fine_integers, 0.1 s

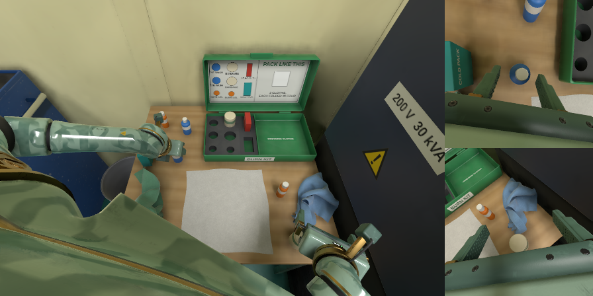R 336 -121 158, 74 -1 -67, -1 -100 0, 110. L 385 386 68, 44 17 -88, 35 -94 0, 62. Base. Head 29 54. Camera 105 35 663, 51 28 -81, 48 -88 0
33610,-12055,15794,28685,-186,12739,11000,38511,38638,6816,-29174,-5295,-7319,6168,0,0,0,5007,9485

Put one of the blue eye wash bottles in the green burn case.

33614,-12071,15789,28686,-188,12742,11000,38798,38786,6178,-29114,-5252,-7257,6168,17,1,0,4979,9493
